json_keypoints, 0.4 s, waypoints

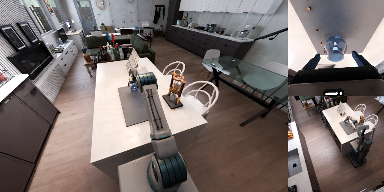R 829 -50 118, 45 1 -89, -5 100 -1, 107. Base. Head -19 42. Camera 3 123 714, 70 -24 -67, -32 -95 0
{"arm": {"points": [774.5, -51.2, 224.4, 832.1, -113.0, 118.1, 826.1, 13.9, 116.9]}, "base": [0.0, 0.0, 0.000], "head": [-0.329, 0.740]}

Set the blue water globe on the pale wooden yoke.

{"arm": {"points": [788.3, -51.1, 165.7, 846.1, -112.9, 59.6, 840.2, 14.0, 58.4]}}
